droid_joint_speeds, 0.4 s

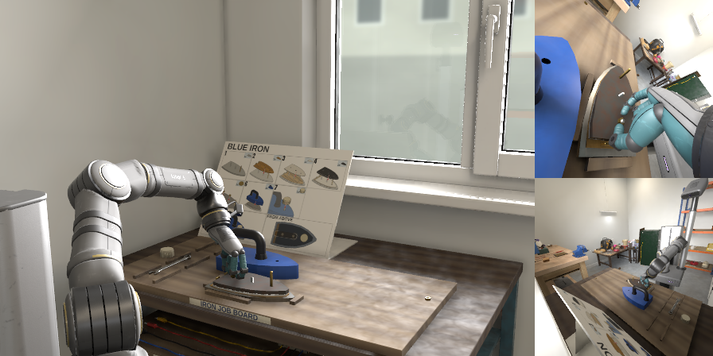R joints -47 50 -58 76 9 93 118, 481 5 38, 0 0 -100, -59 -81 0, 10, tips 14 22 89, 18 51 91, 5 38 52. Torso joints 422. Base. Camera -578 -574 498, 89 42 -19, 42 -91 -1

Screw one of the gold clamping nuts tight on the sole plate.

[-0.65, -0.80, -0.19, 1.07, -0.80, -1.50, -1.13, 0.90, 0.000, 0.006, 0.002, -0.005, 0.003, 0.001, 0.000, -0.002, 0.015, 0.001, 0.000, 0.000, 0.000]
